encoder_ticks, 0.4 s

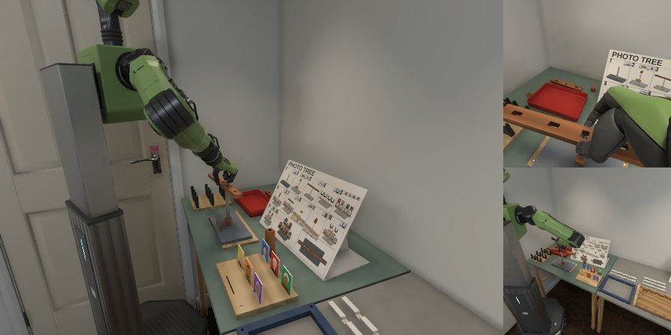R joints -53 63 137 -40 97, 284 -253 215, 11 42 -90, 92 -39 -7, 13, tips 15 26 124, 15 65 125, 6 45 63, -11 44 55. Torso joints 866. Base. Camera -355 -1025 558, 69 67 -28, 69 -73 -3
1446,2763,3605,1588,3157,13,15,26,124,15,65,125,6,45,63,-11,44,55,866,0,0,2048

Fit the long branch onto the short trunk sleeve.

1469,2727,3592,1584,3157,0,18,56,112,21,35,112,6,45,62,-11,44,55,866,0,0,2048
